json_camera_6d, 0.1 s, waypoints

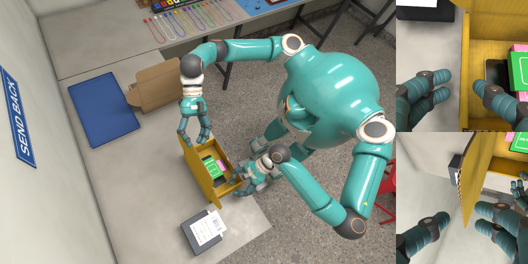R -10 30 730, 4 96 27, 80 -19 57, 28, tips 0 -23 145, 12 22 146, -12 22 146. L 147 218 891, -55 61 57, -47 -79 40, 24, tips 0 21 145, 12 -20 146, -12 -21 146. Base. Camera 956, 5 -48 -88
{"right": {"position": [-0.010, 0.030, 0.730], "rotation": [-0.599, -0.189, 0.778, 0.800, -0.191, 0.569], "gripper": 0.028, "thumb": [0.000, -0.023, 0.145], "index": [0.012, 0.022, 0.146], "middle": [-0.012, 0.022, 0.146]}, "left": {"position": [0.147, 0.218, 0.891], "rotation": [-0.689, 0.051, -0.723, -0.473, -0.788, 0.395], "gripper": 0.024, "thumb": [0.000, 0.021, 0.145], "index": [0.012, -0.020, 0.146], "middle": [-0.012, -0.021, 0.146]}, "base": [0.000, 0.000, 0.000]}

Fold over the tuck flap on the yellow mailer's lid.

{"right": {"position": [-0.010, 0.034, 0.739], "rotation": [-0.606, -0.186, 0.773, 0.794, -0.191, 0.577], "gripper": 0.023, "thumb": [0.000, -0.020, 0.145], "index": [0.012, 0.020, 0.146], "middle": [-0.012, 0.020, 0.146]}, "left": {"position": [0.143, 0.228, 0.907], "rotation": [-0.691, 0.062, -0.720, -0.479, -0.785, 0.393], "gripper": 0.016, "thumb": [0.000, 0.017, 0.145], "index": [0.012, -0.016, 0.147], "middle": [-0.012, -0.016, 0.146]}, "base": [0.000, 0.000, -0.001]}
